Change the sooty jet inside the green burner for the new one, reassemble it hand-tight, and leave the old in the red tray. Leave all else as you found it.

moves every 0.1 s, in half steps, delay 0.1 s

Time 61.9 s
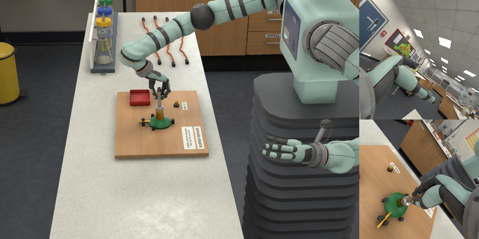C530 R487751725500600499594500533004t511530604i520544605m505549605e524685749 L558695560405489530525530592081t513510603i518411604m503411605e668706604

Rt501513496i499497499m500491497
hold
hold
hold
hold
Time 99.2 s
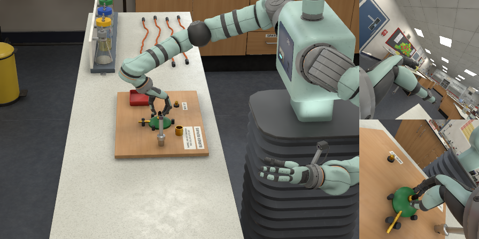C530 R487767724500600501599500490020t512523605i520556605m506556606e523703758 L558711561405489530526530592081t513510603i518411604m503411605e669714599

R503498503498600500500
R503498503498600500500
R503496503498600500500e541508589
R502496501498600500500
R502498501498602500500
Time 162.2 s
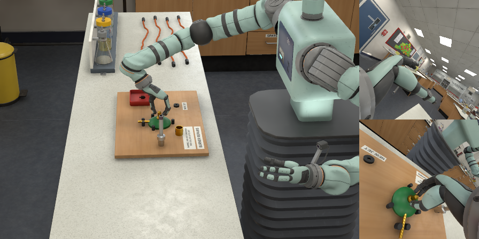C530 R487767724500600498599500486020t512523605i520556605m505556605e523704757 L558711561405489530525530592081t513510603i518411604m503411605e669714599

R500496502502416501500t500505500i500496500m500495500
R502498501502434501500t500505500i500496500m500495500
R502498501502464501500t500505500i500495500m500495500
Rt500505500i500495500m500495500
R500496502500500500500t500505500i500495500m500495500
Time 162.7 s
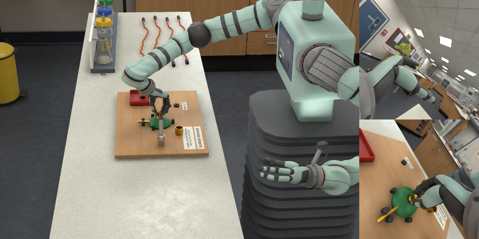C530 R487767724500600500590500544010t512528605i520551605m505550605e522703752 L558711561405489530526530592081t513510603i518411604m503411605e669714599

Rt500499500i500495500m500494500
Rt501504498i499499499m500498498
R500498502500504500500t501508497i499497498m500497497
R500498502500526500500t501513496i499496498m499496497
R502498501500552500500
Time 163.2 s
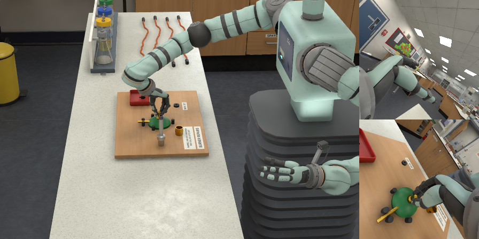C530 R487767724500600500592500540006t513530604i520549605m506548605e522703752 L558711561405489530526530592081t513510603i518411604m503411605e669714599

R503496503500576500500t501509497i499496499
R503496503500592500500t501507498i499497499m500496498
R503498503500598500500
R503496503499602502500t501508497i499496498
R503498503499602502500t501510497i499495498m500495498
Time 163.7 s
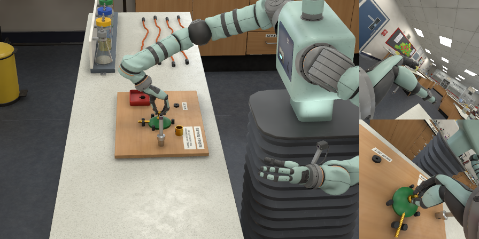C530 R487767724500600501592500461006t512530604i520549605m505548605e526704766 L558711561405489530526530592081t513510603i518411604m503411605e669713599

R501498504498600500500
R503496503498600500500e546504585
R503498503500602500500
R502498501500602500500
R502498501498600500500
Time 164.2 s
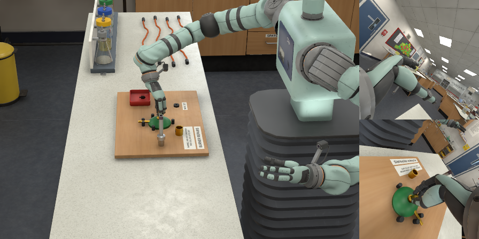C530 R487767725500600502519501402005t512531604i520549605m505548605e538705788 L558711561405489530526530592081t513510603i518411604m503411605e669713599

R504498501499600502500
R504498501500600502500
R506498499498598500500
R505498497498596500500
R503498497500598502500
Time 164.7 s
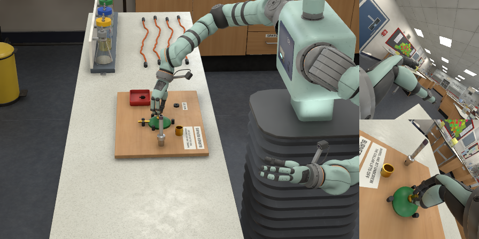C530 R488767725501600501438501422005t512531604i520549605m505548605e545702797 L558711561405489530525530592081t513510603i518411604m503411605e669713599

R501498498500600502500
R500498498500602502500
R500498500500602502500
R500496498501602504500
R500496498502602501500
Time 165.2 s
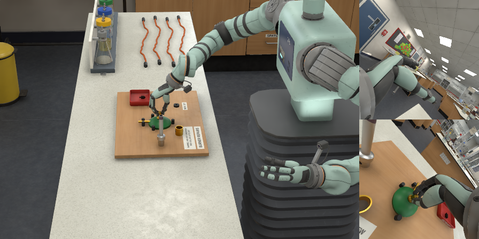C530 R488767724501600499400501506005t512531604i520549605m505548605e548719788 L558711561405489530525530592081t513510603i518411604m503411605e669713599

R500496498502602501500
R498496499502598501500t503510497e520582365
R498494499502584501500e539576350
R502496500502566501500t503508497i499496499m500496498e543554358
R504500499504540499500t501503499i500499500m500498499
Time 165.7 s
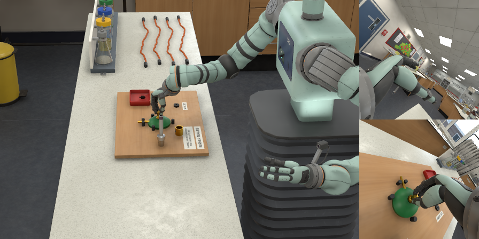C530 R487767724500600498449501586005t512531604i520549605m505548605e555742749 L558711561405489530525530592081t513510603i518411604m503411605e669713599

R504500501t499500500i500501500m500501500
Rt500498500m500501500
Rt500498500i500501500m500502500
Rt500497500i500502500m500502500
Ri500503500m500503500
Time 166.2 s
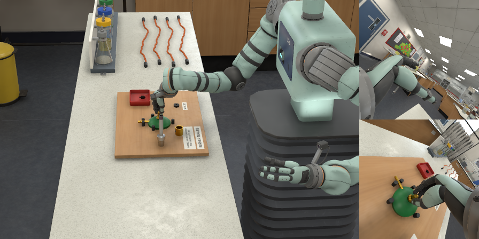C530 R488767724500600500459500591009t512529604i520551605m505550605e555743745 L558711561405489530525530592081t513510603i518411604m503411605e669713599

Rt500498500m500502500
Rt500498500i500501500
Rt501499500i500499500
Rt501499500i500499500
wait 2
R500498502498474500500t501497500i500504500m500504500e500500535
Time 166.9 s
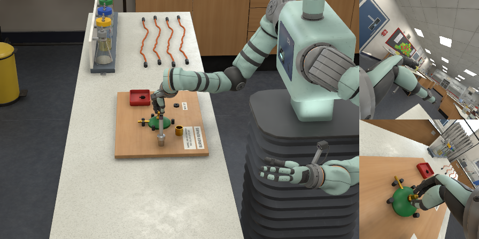C530 R488767724500600500459500591014t512526604i520552605m506553605e555743745 L558711561405489530525530592081t513510603i518411604m503411605e669713599

R500496502498446500500
R501496504500424500500m500503500
R501498504500408500500
R501500506500400498500t500499500
R501500504500398498500
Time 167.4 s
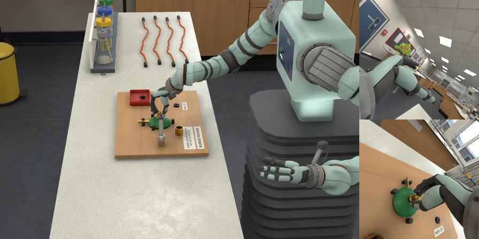C530 R488767724500600501408499540021t513523604i520556605m506556605e552732776 L558711561405489530526530592081t513510603i518411604m503411605e669713599

R502498501498398499500e495420604
R500496502498396499500
R501496504498396499500
R501496504498398499500
R499496502498398499500
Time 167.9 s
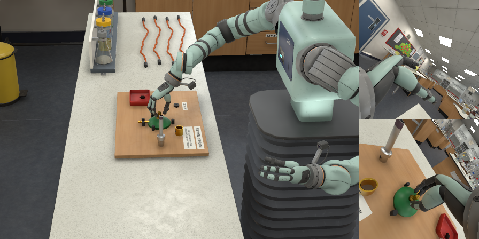C530 R488767724500600501416501446021t513522604i520556605m506556605e550712796 L558711561405489530525530592081t513510603i518411604m503411605e669714599

R497496505498400499500
R495494505498400499500e470472487
R494494501498400499500
R498494499498398500500
R500496498498398500500
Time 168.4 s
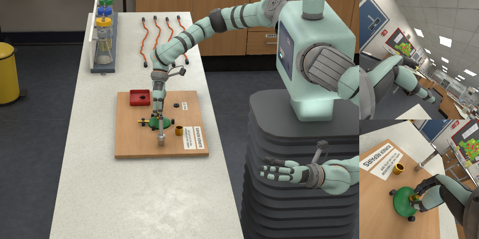C530 R487767725500600501497501400021t513522604i520556605m506556605e541706791 L558711561405489530525530592081t513510603i518411604m503411605e669713599

R500496498500398498500
R498496499500398500500
R500496498500398500500
R502496500502400500500
R500496500502400501500
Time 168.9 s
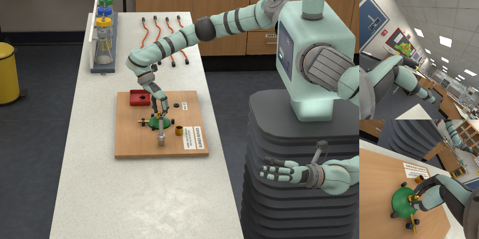C530 R487767724500600499581499441021t513522604i520556605m506556605e527705769 L558711561405489530525530592081t513510603i518411604m503411605e669714599

R500496500502398501500
R500496502502398501500
R500498502502402501500t500503500i500497500m500497500e485486446
R502498501504416501500t500505500i500495500m500494500
R502496501502436501500
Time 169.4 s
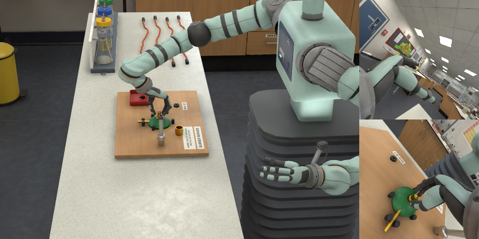C530 R487767724500600499598500522019t513524604i521555605m506555606e522703754 L558711561405489530525530592081t513510603i518411604m503411605e669714599

R500496502500464502500t500504500i499495500m500494500
Rt500504500i499495500m500494500
Rt500504500i500495500m500494500
Rt500504500i500500499m500500499
Rt500502499i500498499m500497498
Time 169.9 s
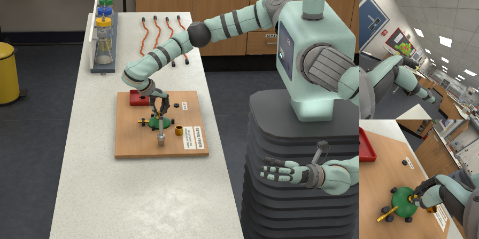C530 R487767724500600500590500544007t513529605i520549606m506548606e522703752 L558711561405489530525530592081t513510603i518411604m503411605e669713599

R500498502500504500500t500506498i499496499m499495498
R500498502500526500500t501509496i499494498m499493497
R500498502500552500500t501510496i499494498m499493497
R500498502500576500500t501508497m500495498
R501498504500594500500t501509497
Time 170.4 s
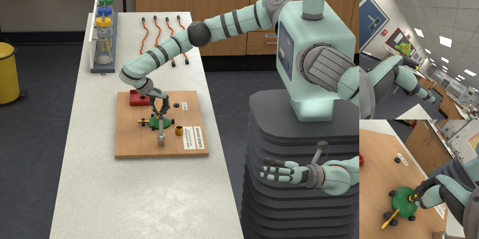C530 R487767724500600500599500517004t513530604i520549605m505546605e522702753 L558711561405489530526530592081t513510603i518411604m503411605e669713599

R501496504500600500500t501508498m500497499
R503496503500600500500t501509497m500496498
R503498503498600500500i498494498
R503498503498600500500e541506591
R503498503500602500500
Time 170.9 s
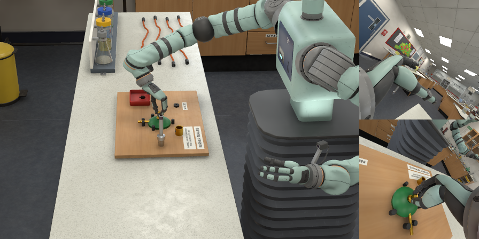C530 R487767724500600500563500423005t513530604i520549605m505546605e530705775 L558711561405489530526530592081t513510603i518411604m503411605e669713599

R503498503500602500500
R505498503499600502500
R504498501499600502500
R502498501500602500500
R504498501500600500500
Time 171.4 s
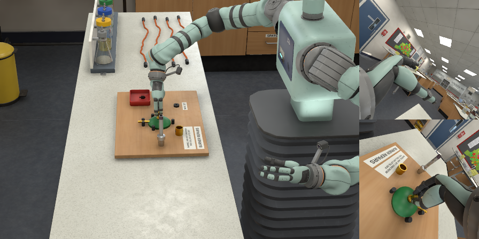C530 R487767725500600501471501404005t513530604i520549605m505546605e542702794 L558711561405489530526530592081t513510603i518411604m503411605e669713599

R506498499498596500500e531510525
R505498497498596500500
R501498498500600502500
R501498498500602502500
R500498498500602502500e509574454
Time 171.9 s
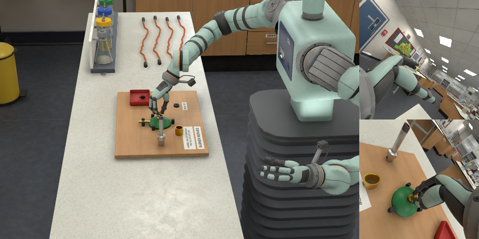C530 R488767724501600500405501467005t513530604i520548605m505546605e548712794 L558711561405489530525530592081t513510603i518411604m503411605e669713599

R500498498500602502500
R500498498500600502500
R500498498502600501500
R499496496502602501500
R497496497502600501500e521578361
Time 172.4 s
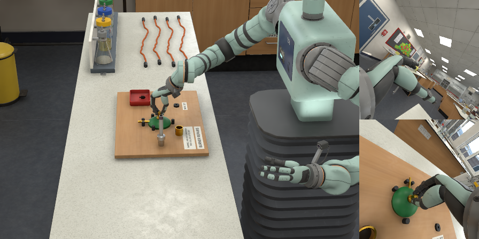C530 R487767724501600499420501560005t513530604i520548605m505546605e549732771 L558711561405489530525530592081t513510603i518411604m503411605e669714599

R499496496502586501500e537570349
R501498498502566501500t501508498i499496499m500497499e539546358
R502500500502538500500t501503499i500498499m500499499
R502500500502514500500t500499500i500501500m500500499
Rt500498500i500501500m500501500
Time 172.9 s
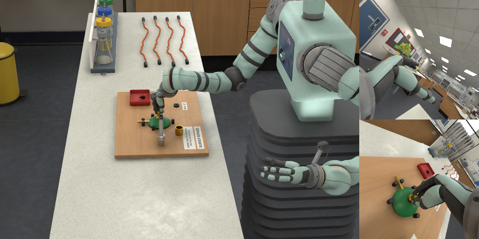C530 R487767724500600500460500592006t512529604i520549605m505548605e556743744 L558711560405489530525530592081t513510603i518411604m503411605e669713599

Rt500498500i500502500m500501500
Rt500497500i500502500m500502500
Ri500502500m500502500
Rt501500500m500502500
hold
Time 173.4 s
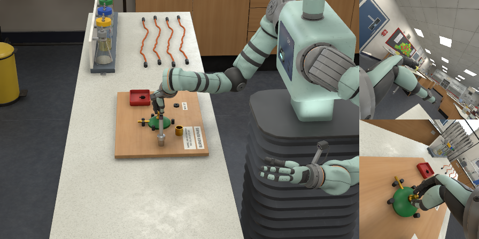C530 R487767724500600500460500592012t512526604i520552605m505550605e556743743 L558711561405489530525530592081t513510603i518411604m503411605e669713599

Rm500501500
hold
hold
R500496502500474500500t500496500i500503500m500506500
R500496502500446500500i500504500m500507500
R501498504498422500500m500505500
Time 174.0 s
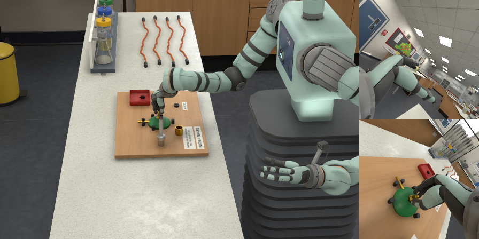C530 R487767724500600500452500588013t513527604i520553605m505552605e555743747 L558711560405489530526530592081t513510603i518411604m503411605e669713599

R501500504498406500500m500501500
R503500505500400498500t500499501e479424639
R503498503500398498500
R502496501498398499500
R502496501498398499500
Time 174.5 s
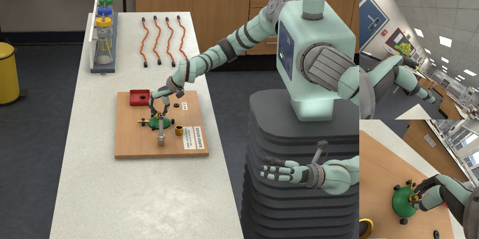C530 R487767724500600501401500512021t513523605i520556605m505556605e551723787 L558711561405489530526530592081t513510603i518411604m503411605e669713599

R500496502498396499500
R500496502498396499500
R499496502498398499500
R497496505498400499500
R495496505498400499500
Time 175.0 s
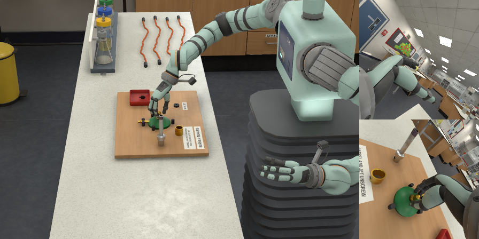C530 R488768725501600502435502424021t513523605i520556605m505556605e546705797 L558711561405489530525530592081t513510603i518411604m503411605e669713599

R494494501498400500500
R497494497498398500500
R500494498498398499500
R500494498498398499500
R500496498500398500500
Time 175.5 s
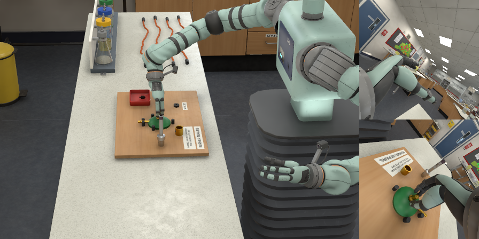C530 R487767725500600500526500403021t513523605i520556605m505556605e535706783 L558711561405489530525530592081t513510603i518411604m503411605e669713599

R500498500502398500500
R500498500502398501500
R500496498502398501500
R502496500502398501500
R502496501502400501500
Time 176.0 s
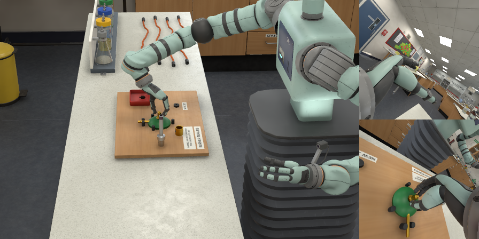C530 R487767724500600499595500467021t513523605i520556605m505556605e524704760 L558711561405489530525530592081t513510603i518411604m503411605e669713599

R500496502504402501500t500504500i500497500m500497500
R500498502504416501500t500507500i500495500m500495500
R500498500502434501500i500495500m500495500
R502498500502464501500t500506500i500494500m500495500
Rt500506500i500494500m500495500
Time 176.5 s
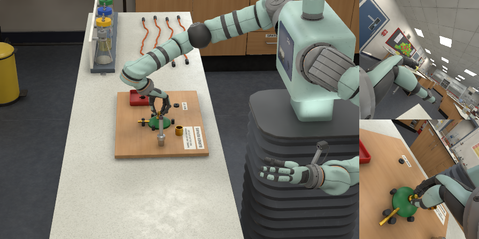C530 R487767724500600499591500542010t513529605i520551606m505552605e522703752 L558711561405489530525530592081t513510603i518411604m503411605e669713599

R501496504500498500500m500495500
Rt500501499i499500499m500497500
Rt501507497i499496498m500498498
R500498502500506500500t501512496i498494498m500496498
R500498502500526500500
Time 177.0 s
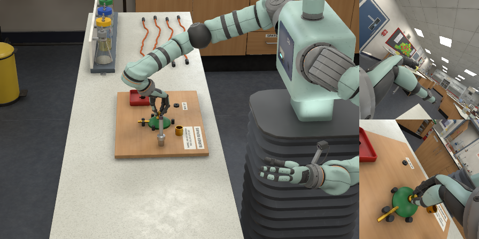C530 R487767724500600500590500543006t512530605i520549605m505549605e522703752 L558711561405489530525530592081t513510603i518411604m503411605e669713599

R503498503500552502500m500496498
R503498503500576502500t502510497i499494498
R503498503500592500500t502511496
R503498503498600500500t503512496i499494498m500495498
R503498503498602500500t503514495i499494498
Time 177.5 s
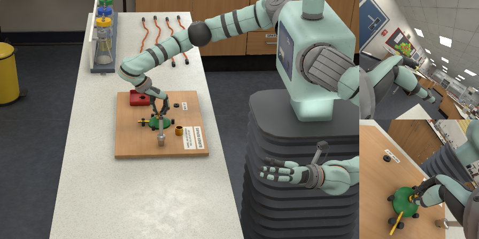C530 R487767724500600501599500489005t512531605i520548606m505549605e523703757 L558711561405489530526530592081t513510603i518411604m503411605e669713599

R503496503498600500500m499494497e531508585
R503498503500600500500
R502498501500600500500i498493497
R502498501498602500500
R502498501498602500500
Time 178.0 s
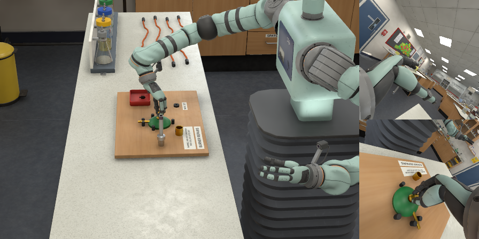C530 R487767725500600501538501408004t512532605i521548606m505548605e536706784 L558711561405489530526530592081t513510603i518411604m503411605e669713599

R502498501499600502500
R502498501500600502500
R504498501500602500500
R504498499498598500500i498491497m501496498
R503498497499596502500
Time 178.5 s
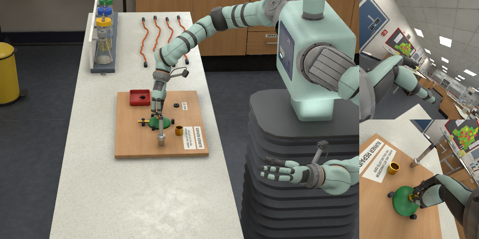C530 R487767725501600502445502416003t513532604i521549606m504548604e546704797 L558711561405489530525530592081t513510603i518411604m503411605e669713599

R503498497499598502500
R501498498499600502500
R499498496500602502500
R499496496500602502500
R499496496500602502500
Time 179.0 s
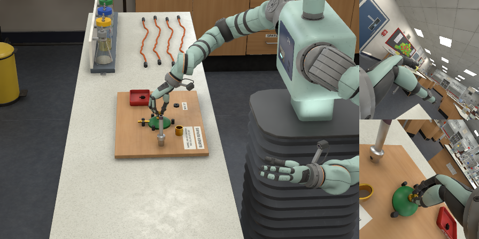C530 R488767725501600500400501496003t511532604i522548605m506548605e549720788 L558711561405489530525530592081t513510603i518411604m503411605e669713599

R498498499500602502500
R498498499502602501500
R498496499502598501500t508513495i497495498m499493497
R498494499502584501500e532568354
R500496502502568500500t511513496e537550359
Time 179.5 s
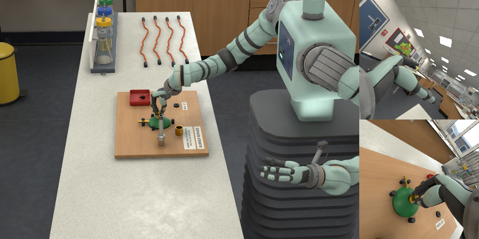C530 R487767724500600499438501579002t507533604i520546605m506549605e553740755 L558711561405489530525530592081t513510603i518411604m503411605e669713599

R503500503502540500500
R504498501
hold
hold
Rt510510497i499497499m500493497
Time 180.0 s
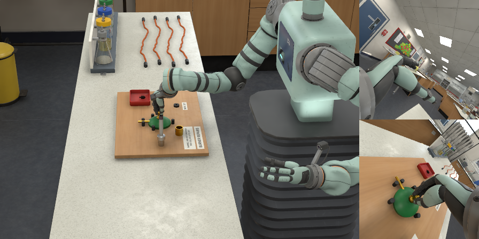C530 R487767724500600500459500591002t507533604i520545604m505550605e555743745 L558711561405489530525530592081t513510603i518411604m503411605e669714599

Rt504504499i500499500m500497499
Rt500499500i500501500m500501500
Rt500499500i500502500m500501500
Rt500499500i500503500m500502500
Rt501498500i500503500m500502500
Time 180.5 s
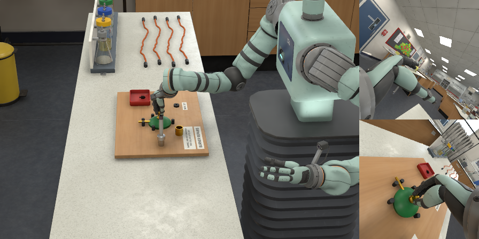C530 R487767724500600500459500591006t507531604i520546605m505552606e556743745 L558711561405489530525530592081t513510603i518411604m503411605e669714599

R500498502t501494500i500505500m500505500
Rt504493500i500507500m500504500
Rt504495500i500505500m500501499
Rt504498500
R500496502t502498500i500503501m500501500
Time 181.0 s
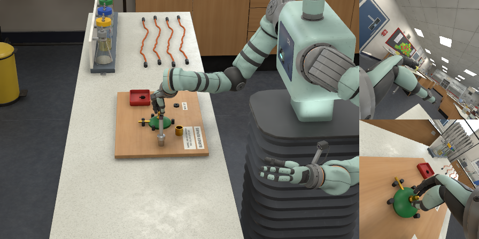C530 R487767724500600500459500591018t510524604i520554605m505556605e555743745 L558711561405489530526530592081t513510603i518411604m503411605e669714599

R500488502t502494500i500506500m500505500
R500478502i500506500e506502476
R500474502i500504500
R502476501
R500484502
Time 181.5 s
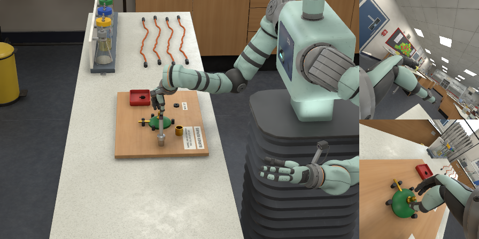C530 R487763724500600500459500591029t513518604i520560605m505560605e557743740 L558711561405489530525530592081t513510603i518411604m503411605e669713599

hold
hold
hold
hold
L500494502
Re502492500 L500488502e501488496
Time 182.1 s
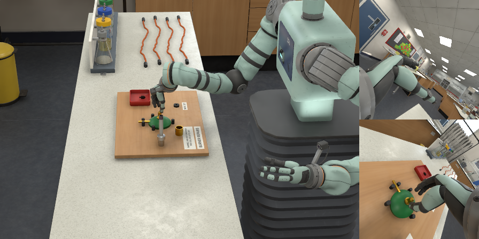C530 R487762724500600500459500591030t513518604i520561605m505560605e557743740 L558711561405489530525530592081t513510603i518411604m503411605e669713599

R500500502e502480508 L500478502e502476491
Re500470518 L503470503e504468491
Re499464523 L503468503e504466493
Re499460521 L501464504e502464491
Re498458519 L500464502e502464491
